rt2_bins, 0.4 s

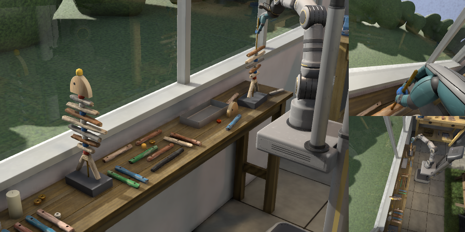R 472 -291 371, 29 24 -93, 65 -76 0, 8, tips 13 24 105, 13 52 105, 6 38 53. Base. Camera -639 1666 957, 58 -70 -42, -77 -64 0

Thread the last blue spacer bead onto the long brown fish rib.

0 128 128 83 128 128 128 255 128 128 128 128 128 128 128 128 128 128 128 128
